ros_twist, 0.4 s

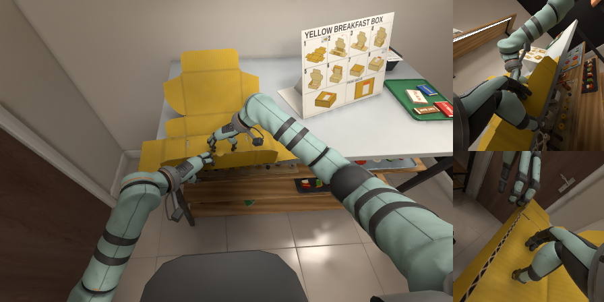R 496 -24 875, 1 1 -100, 10 99 1, 51, tips 11 7 104, 19 71 106, 4 70 105. L 391 36 911, 32 -31 -90, -64 63 -44, 51, tips 13 -8 105, 18 -70 106, 3 -72 105. Base. Camera 108 -5 1403, 58 -4 -81, -7 -100 1

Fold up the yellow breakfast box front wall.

right_twist: {linear: {x: 0.001, y: 0.000, z: -0.001}, angular: {x: 0.00, y: 0.00, z: 0.00}}
right_gripper: {position: 0.048}
right_thumb: {thumb_x: 0.003, thumb_y: 0.002, thumb_z: -0.002}
right_index: {index_x: -0.003, index_y: -0.001, index_z: 0.001}
right_middle: {middle_x: 0.000, middle_y: 0.000, middle_z: 0.000}
left_twist: {linear: {x: 0.061, y: 0.005, z: -0.017}, angular: {x: 0.08, y: 0.10, z: 0.01}}
left_gripper: {position: 0.053}
left_thumb: {thumb_x: 0.000, thumb_y: 0.000, thumb_z: 0.000}
left_index: {index_x: 0.000, index_y: 0.000, index_z: 0.000}
left_middle: {middle_x: 0.002, middle_y: 0.001, middle_z: 0.002}
cmd_vel: {linear: {x: 0.000, y: 0.000}, angular: {z: 0.000}}
